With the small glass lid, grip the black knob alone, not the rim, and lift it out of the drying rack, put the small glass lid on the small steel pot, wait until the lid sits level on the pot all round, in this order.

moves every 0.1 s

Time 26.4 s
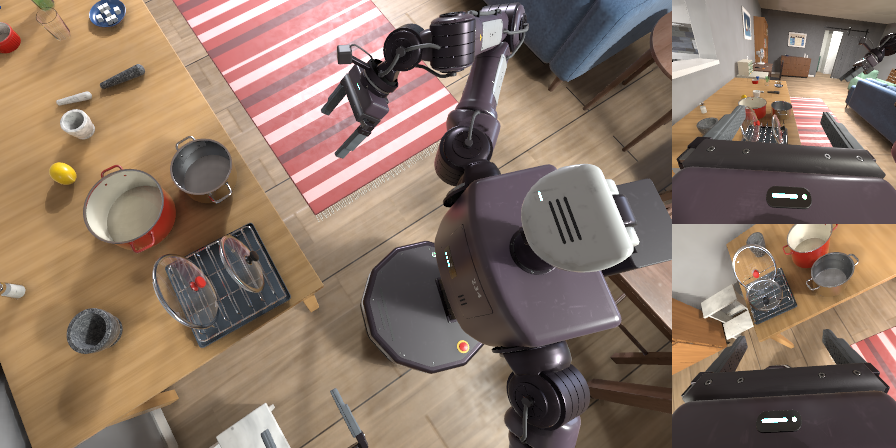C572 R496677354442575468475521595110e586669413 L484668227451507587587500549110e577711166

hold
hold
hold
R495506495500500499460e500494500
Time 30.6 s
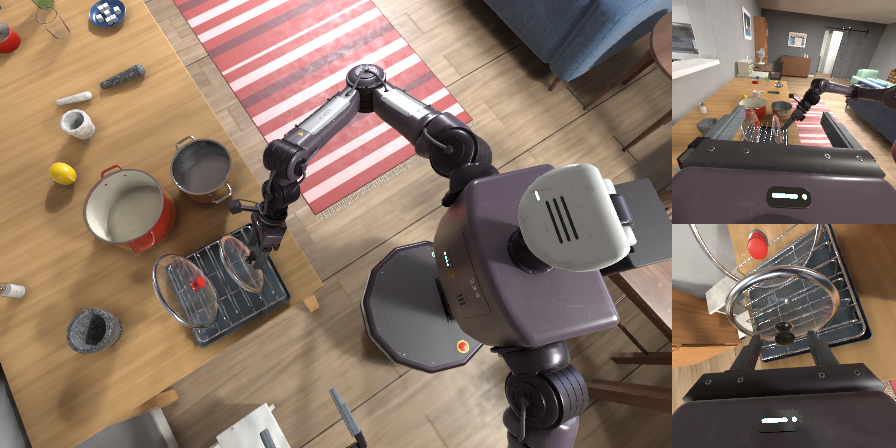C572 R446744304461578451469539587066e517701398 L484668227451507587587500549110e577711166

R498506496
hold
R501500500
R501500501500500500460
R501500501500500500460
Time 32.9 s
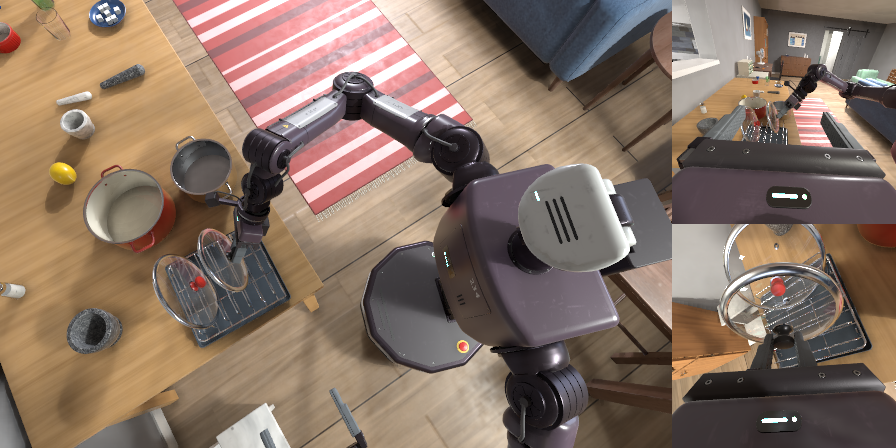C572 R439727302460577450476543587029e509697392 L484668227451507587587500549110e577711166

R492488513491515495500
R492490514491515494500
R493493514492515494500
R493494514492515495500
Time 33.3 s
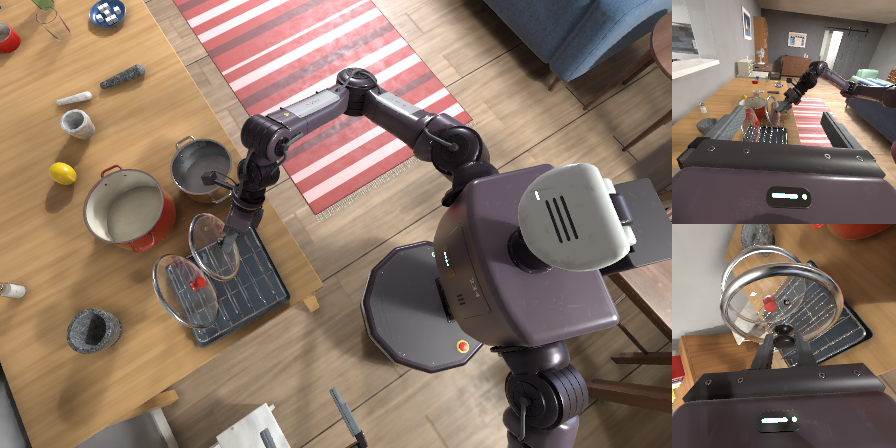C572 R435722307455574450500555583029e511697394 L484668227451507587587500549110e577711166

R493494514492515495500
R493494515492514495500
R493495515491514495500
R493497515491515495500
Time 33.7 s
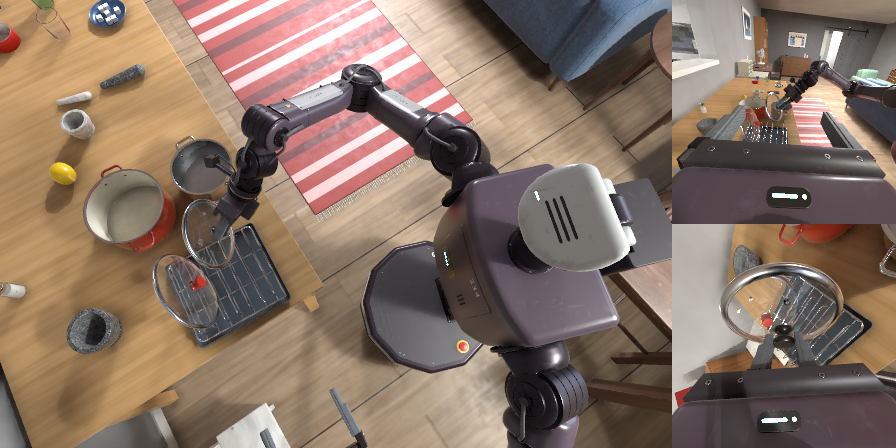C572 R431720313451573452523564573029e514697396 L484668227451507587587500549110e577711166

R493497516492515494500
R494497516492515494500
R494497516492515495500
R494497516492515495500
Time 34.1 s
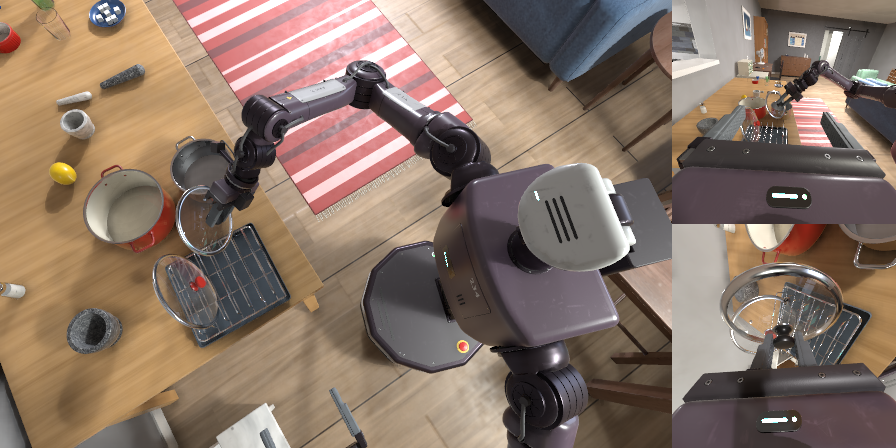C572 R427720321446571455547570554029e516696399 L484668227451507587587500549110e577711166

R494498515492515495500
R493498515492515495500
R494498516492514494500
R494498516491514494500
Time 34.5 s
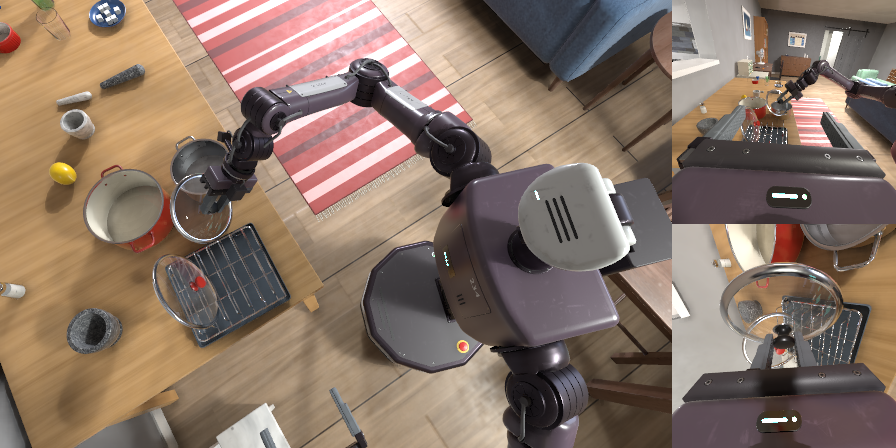C572 R424719328443571459564570532029e517696400 L484668227451507587587500549110e577711166

R494498516491515495500
R494499516492515495500
R494499515492515494500
R494499515492515494500
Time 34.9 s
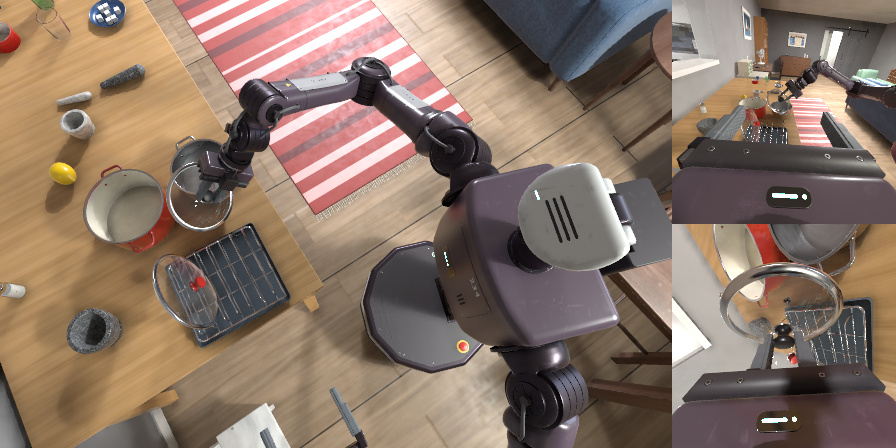C572 R421719334440571463574567510029e518696400 L484668227451507587587500549110e577711166

R494499515492515495500
R494499516492515495500
R494500516492514495500
R494500515492514495500
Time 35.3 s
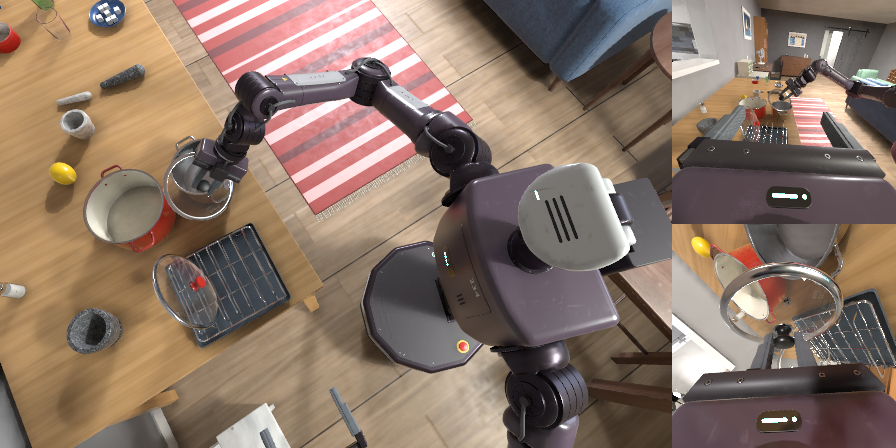C572 R417720341439572468579559483029e518697400 L484668227451507587587500549110e577711166

R495500515492515494500
R495500515492515494500
R494500515492515495500
R494500516492515495500
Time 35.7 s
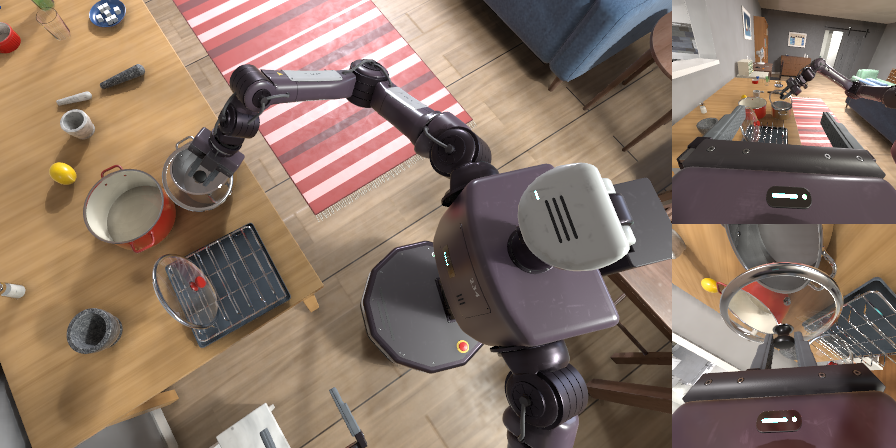C572 R414721349439574473576547455029e517697399 L484668227451507587587500549110e577711166

R494501515492515494500
R494501515492515494500
R494502515492515495500e495497497
R494502515492514495500e496493499
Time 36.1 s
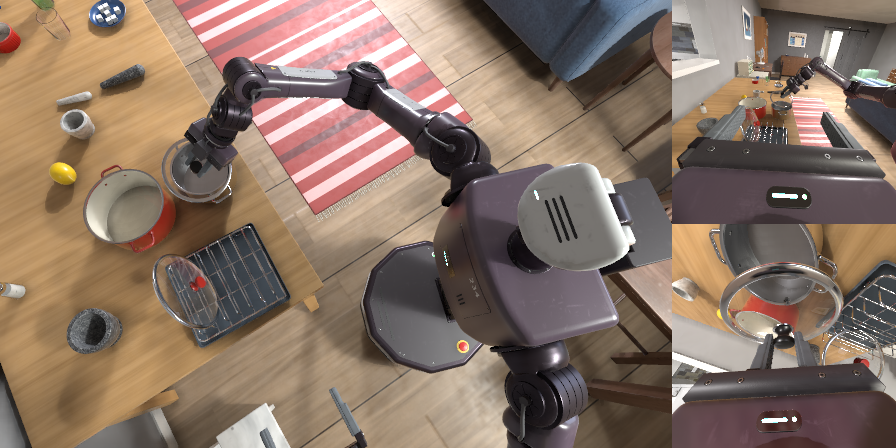C572 R410722356440577478567533433029e515696398 L484668227451507587587500549110e577711166

R495502515492514494500e494493497
R495502515492515495500
R495504514492515495500
R494505514491515494500
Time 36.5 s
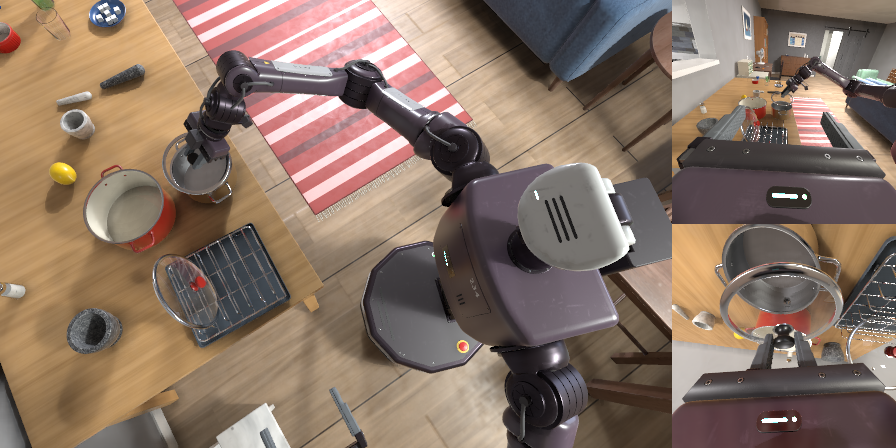C572 R408724362442579481554520418029e513695397 L484668227451507587587500549110e577711166

R494505513491515494500
R496507512492514495500
R497508510494512496500
R497509510496509497500
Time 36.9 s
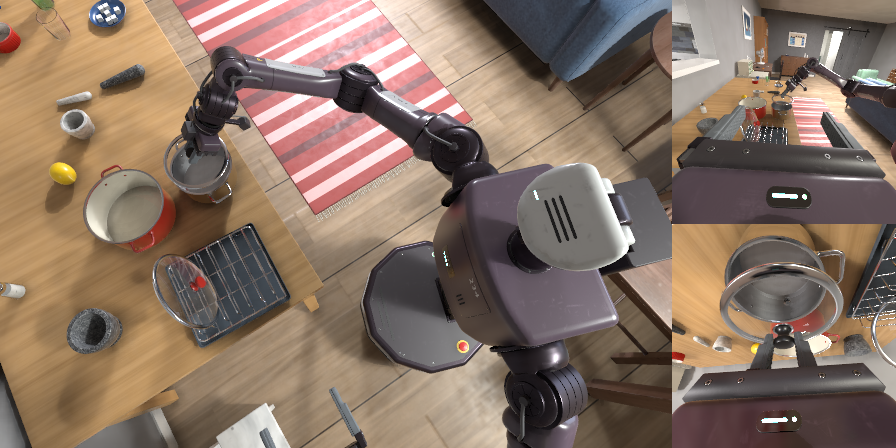C572 R405728368445582483534503406029e511695394 L484668227451507587587500549110e577711166

R497510507498505498500
R499511505
R500509502
R501505501
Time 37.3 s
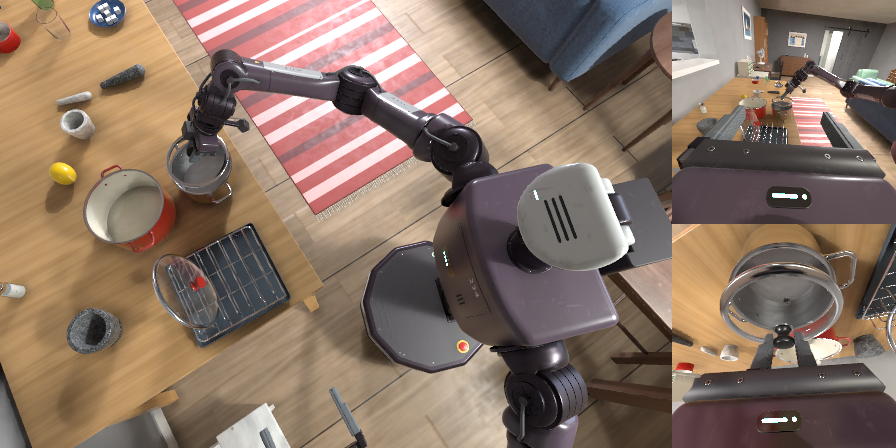C572 R403733371446583484529500404029e510696394 L484668227451507587587500549110e577711166

R502502500
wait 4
R502498499
hold
hold
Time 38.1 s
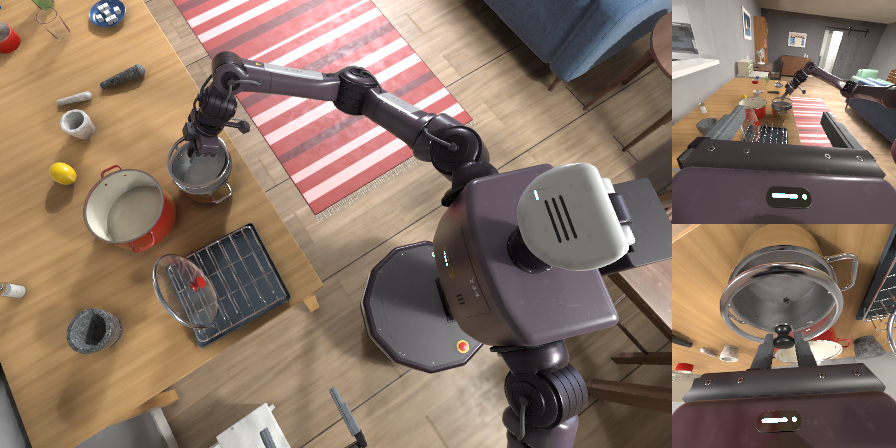C572 R403734371446583484529501404029e511697394 L484668227451507587587500549110e577711166

hold
R501499499499500500500
R501501498
R501503498
R502504498
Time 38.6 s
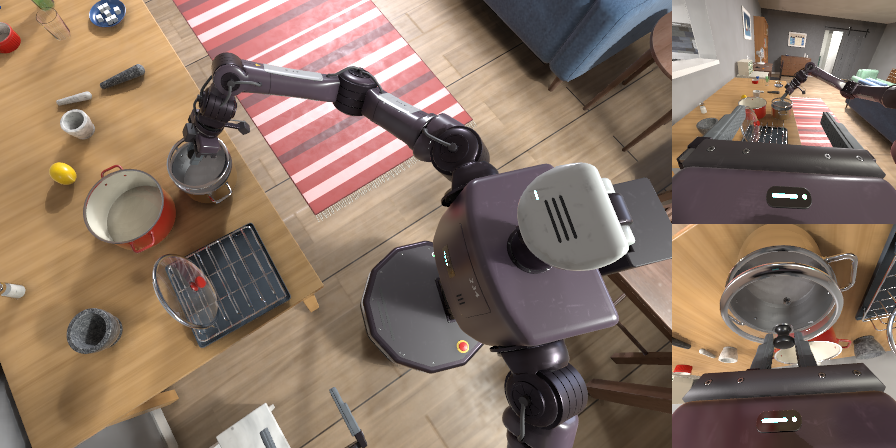C572 R403735370447583483530500404029e511697394 L484668227451507587587500549110e577711166

R502503498
R501503499499500500500
R501504499
R502504499
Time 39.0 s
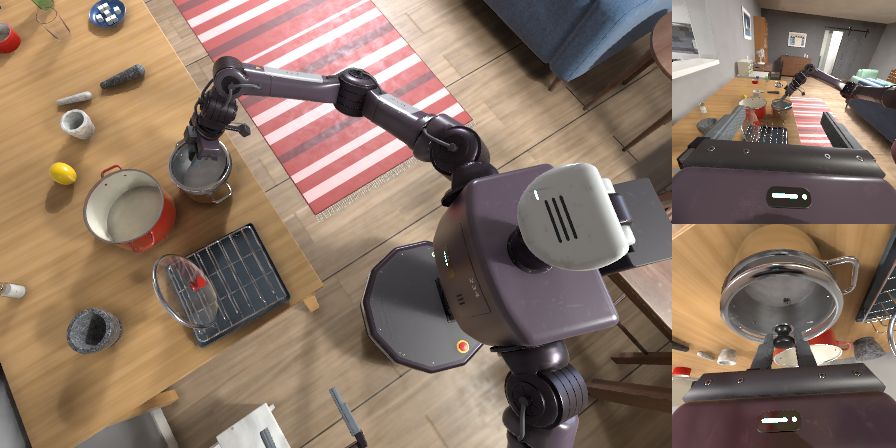C572 R403738370447583482530499404029e511698393 L484668227451507587587500549110e577711166

R502503499
R502503500
R502504500
R501504500
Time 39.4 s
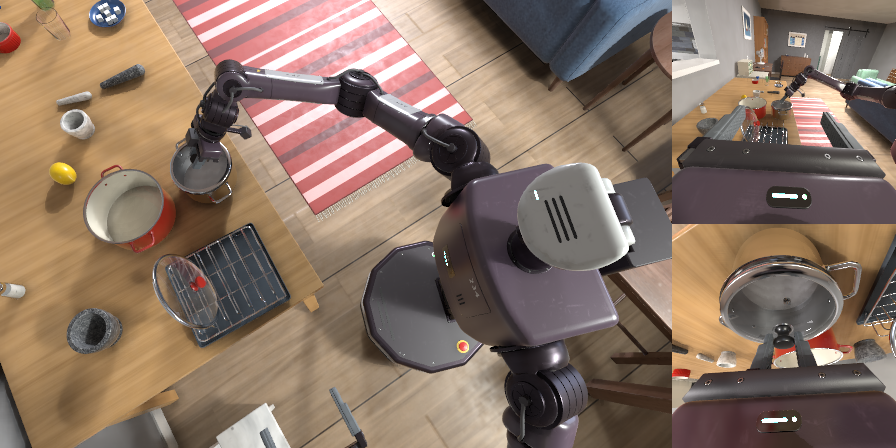C572 R403741370447583482530499404029e512699394 L484668227451507587587500549110e577711166

R501503500
R502503499
R502504499
R502505499
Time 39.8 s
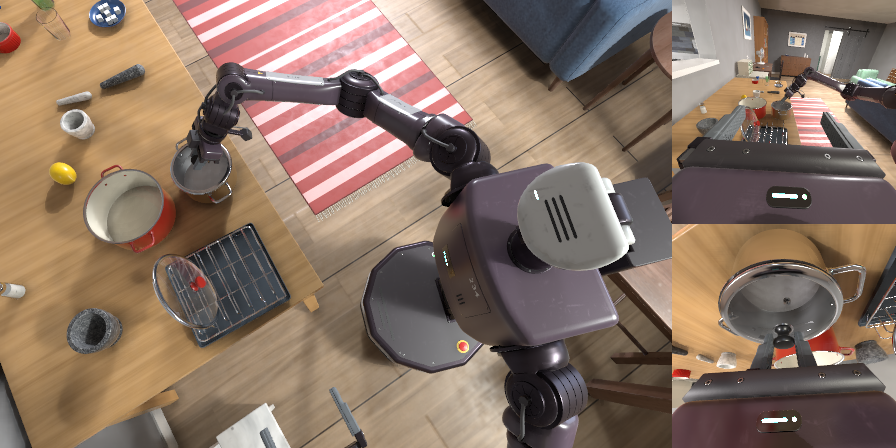C572 R403742370446582483529499404029e512700394 L484668227451507587587500549110e577711166

R502506499
R502509499
R501499500500500500500
hold
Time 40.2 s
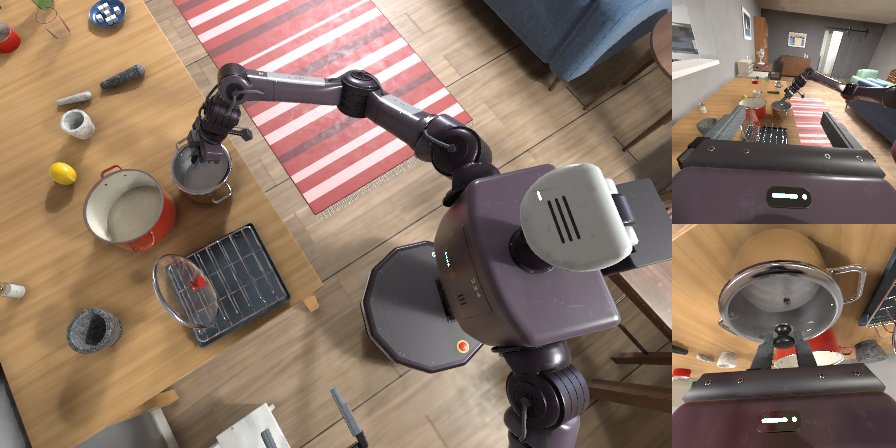C572 R403742370446582483529499404029e512700394 L484668227451507587587500549110e577711166

R501499499
hold
hold
hold
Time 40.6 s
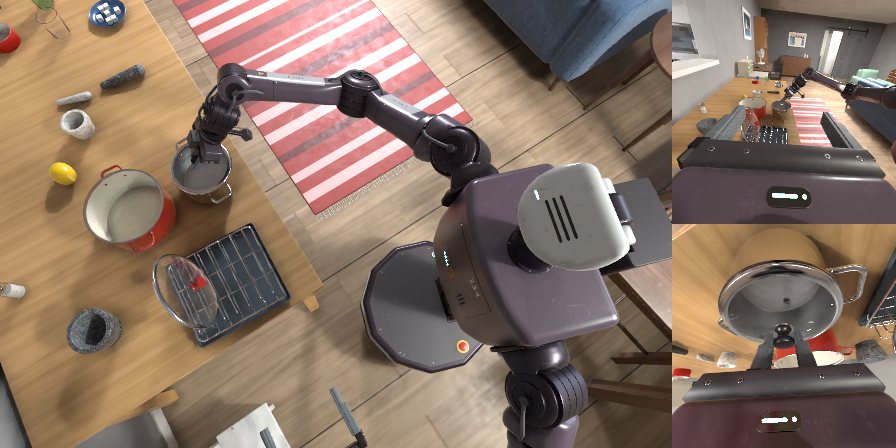C572 R403742370446582483529499404029e512700394 L484668227451507587587500549110e577711166

R502500499500500499537
hold
hold
hold
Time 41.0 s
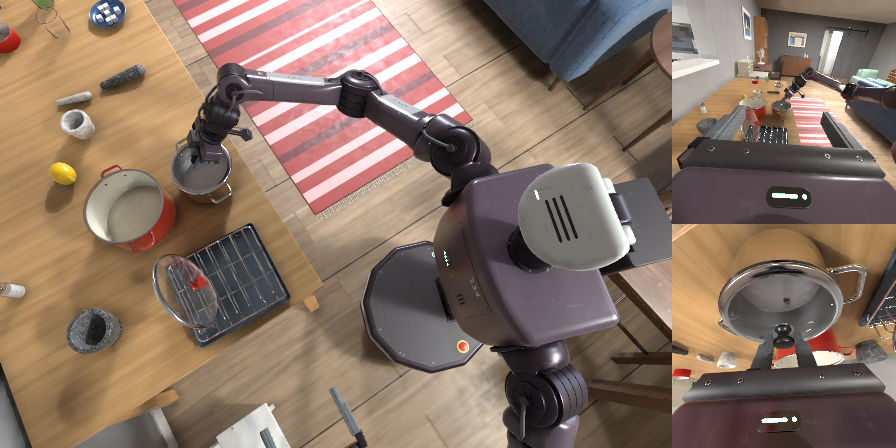C572 R403743370446582483529499404036e512700394 L484668227451507587587500549110e577711166

hold
hold
hold
hold
R502496500
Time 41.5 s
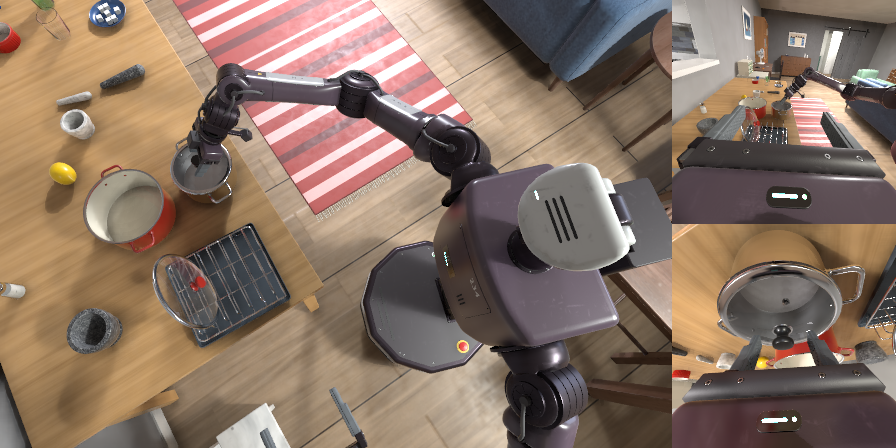C572 R403743369446583483529499404066e512700394 L484668227451507587587500549110e577711166

R504489501
R508480502
R512470503
R514463504
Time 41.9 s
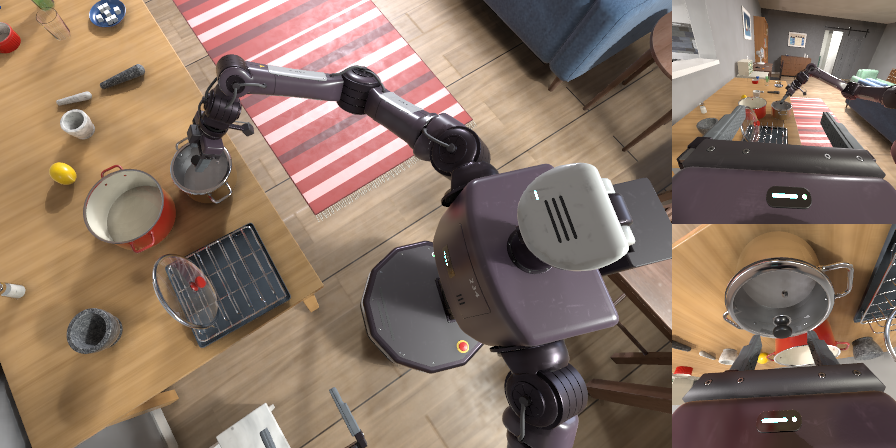C572 R406735370446583483529499404066e513697396 L484668227451507587587500549110e577711166

R516461505e503482508
R517463505e504476510
R517463505e506476510
R516465504e504478507
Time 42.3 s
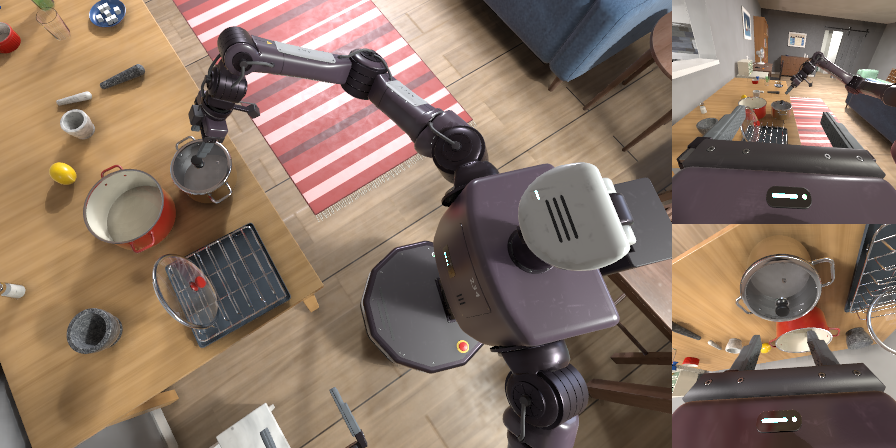C572 R412720372446583483529499404066e516688401 L484668227451507587587500549110e577711166

R513472503e505481506
R509481502e503484504
R505491502e500491501
hold
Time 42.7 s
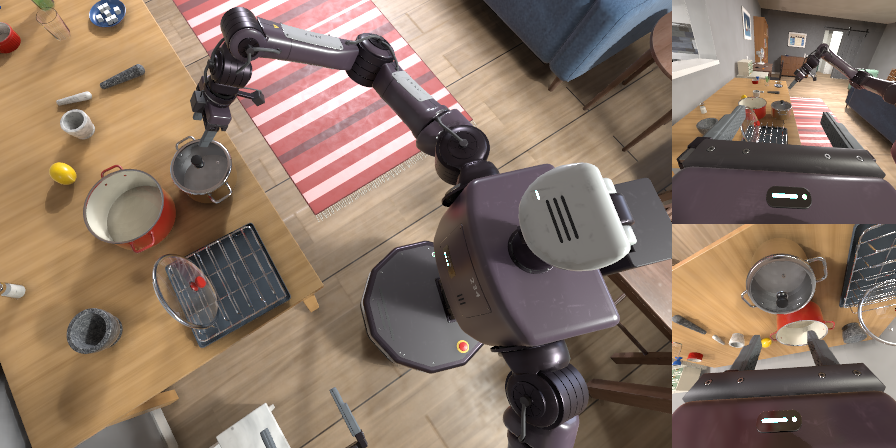C572 R416709374446583483529499404066e518681403 L484668227451507587587500549110e577711166

hold
hold
hold
hold
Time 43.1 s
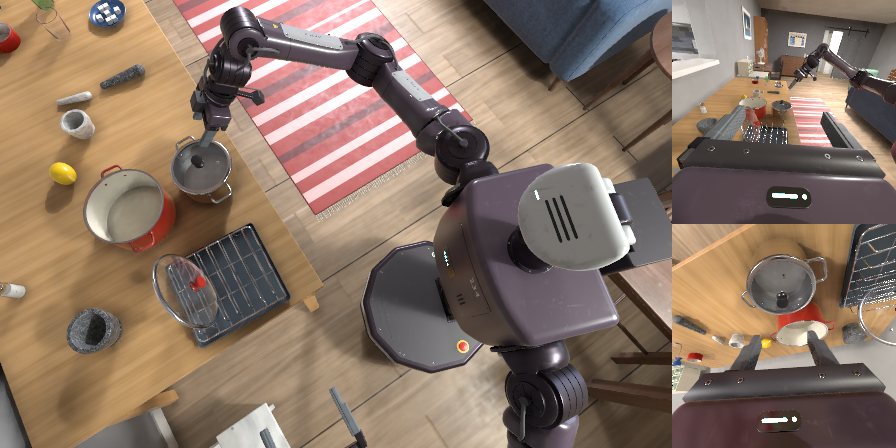C572 R416709374447583483529499404066e518681403 L484668227451507587587500549110e577711166

hold
hold
hold
hold
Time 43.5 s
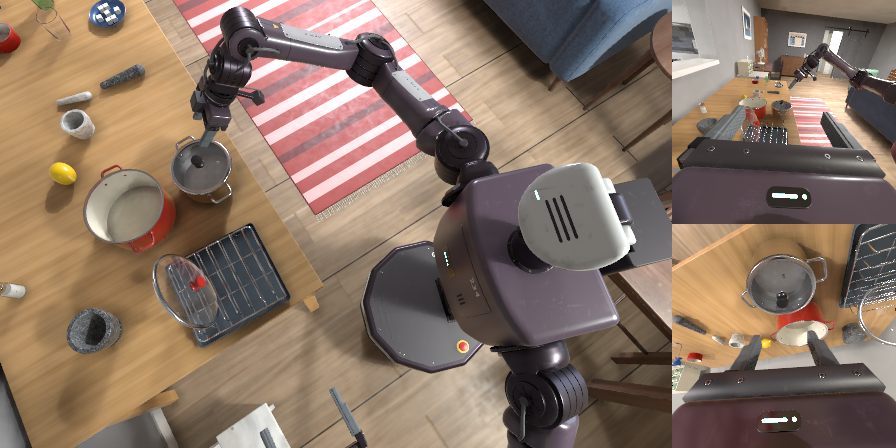C572 R416709374447583483529499404066e518681403 L484668227451507587587500549110e577711166

hold
hold
hold
hold
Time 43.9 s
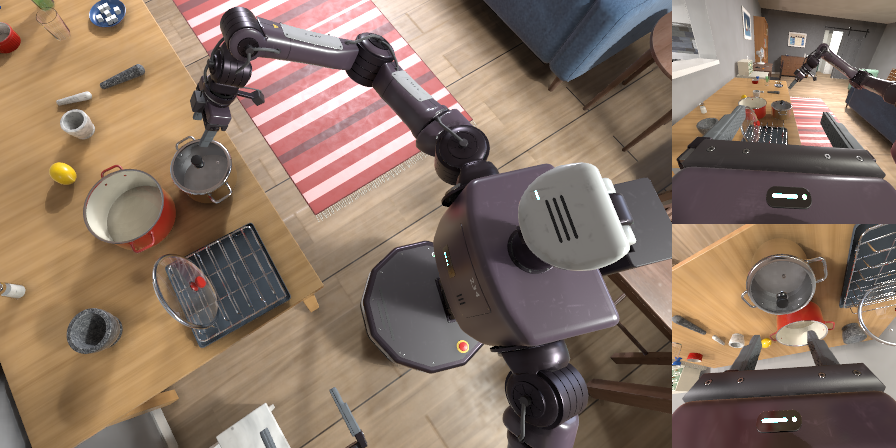C572 R416709374447583483529499404066e518681403 L484668227451507587587500549110e577711166

hold
hold
hold
hold
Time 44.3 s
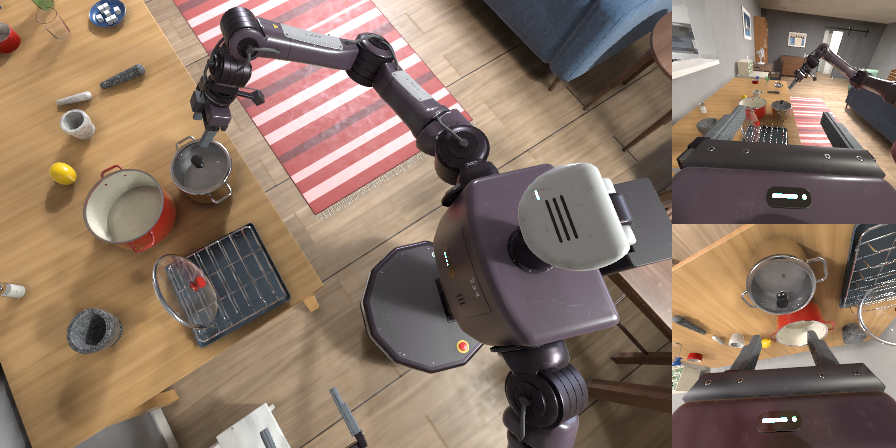C572 R416709374447583483529499404066e518681403 L484668227451507587587500549110e577711166

hold
hold
hold
hold
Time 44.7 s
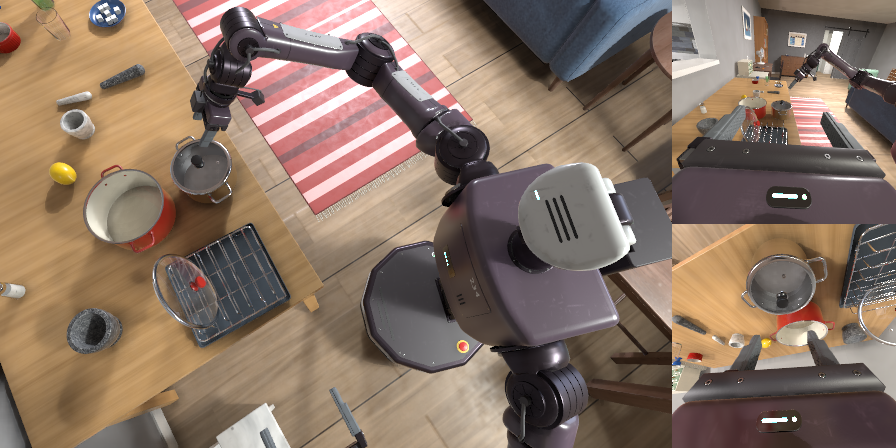C572 R416709374447583483529499404066e518681403 L484668227451507587587500549110e577711166

hold
hold
hold
hold
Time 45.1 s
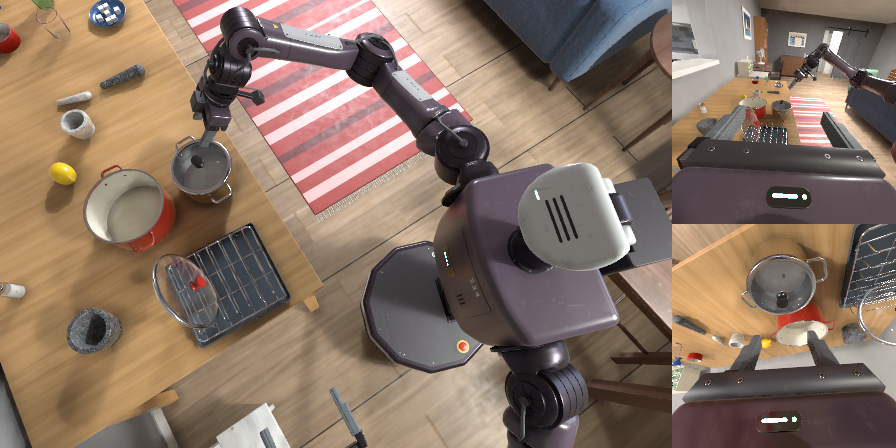C572 R416709374447583483529499404066e518681403 L484668227451507587587500549110e577711166

hold
hold
hold
hold
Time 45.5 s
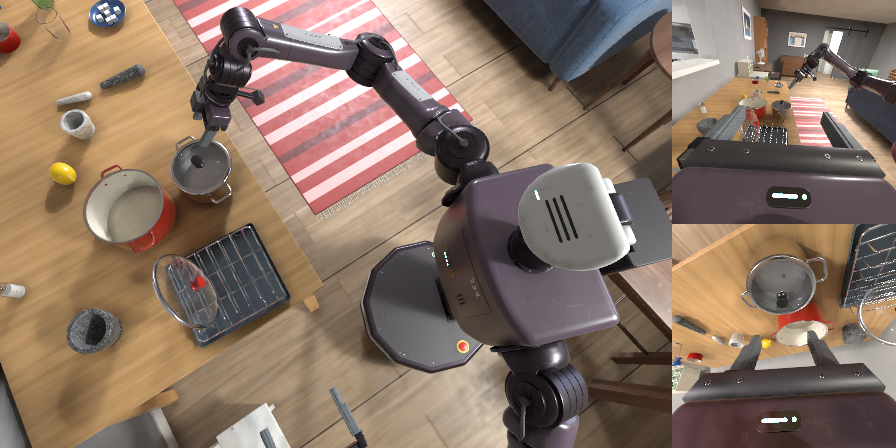C572 R416709374447583483529499404066e518681403 L484668227451507587587500549110e577711166

done
